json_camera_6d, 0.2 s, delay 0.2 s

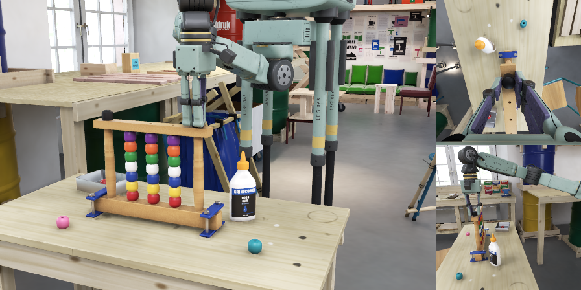R -44 -61 986, 0 97 23, -43 21 -88, 24. Camera 414, 0 -97 -23
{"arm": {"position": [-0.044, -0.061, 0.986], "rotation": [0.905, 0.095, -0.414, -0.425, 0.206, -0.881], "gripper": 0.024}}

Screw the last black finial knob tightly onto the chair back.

{"arm": {"position": [-0.042, -0.060, 0.982], "rotation": [0.145, 0.228, -0.963, -0.989, 0.036, -0.140], "gripper": 0.000}}
